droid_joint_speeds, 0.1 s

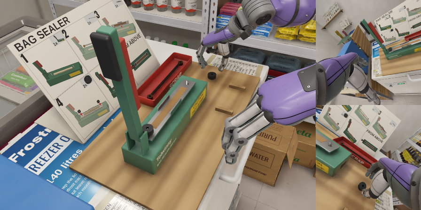R joints 123 78 -83 107 63 -73 54, 545 -403 62, 1 1 -100, 93 -37 0, 40, tips 15 19 124, 24 74 125, 6 75 126, -10 41 65. L joints 137 35 -56 111 78 -115 67, 482 105 273, 0 0 -100, -100 0 0, 96, tips 15 12 123, 21 -106 124, 4 -106 125, -13 -107 122. Torso joints 307. Camera 587 360 556, 14 -74 -66, -99 -14 -6

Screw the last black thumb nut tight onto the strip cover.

[-0.02, 0.01, -0.01, 0.01, -0.01, 0.03, 0.01, 0.58, 0.000, 0.000, 0.000, 0.000, 0.000, 0.000, 0.000, 0.000, 0.000, 0.000, 0.000, 0.000, 0.00, 0.00, 0.00, 0.00, 0.00, 0.00, 0.00, 0.00, 0.000, 0.000, 0.000, 0.000, 0.000, 0.000, 0.000, 0.000, 0.000, 0.000, 0.000, 0.000, 0.000]
